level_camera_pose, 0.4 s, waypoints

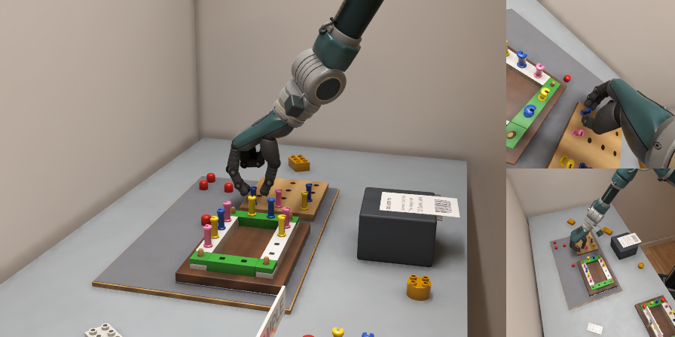R 2 391 1033, 1 100 0, -97 1 26, 18, tips 15 30 124, 24 63 125, 6 64 126, -10 40 66, -21 39 59. Base. Camera 443, 0 33 95, 100 0 0
R501598508501600500403501526018t500500500i500500500m500500500r500500500l500500500 B500500500

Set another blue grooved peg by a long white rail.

R500599508501600501403501526019r500500499l501500500
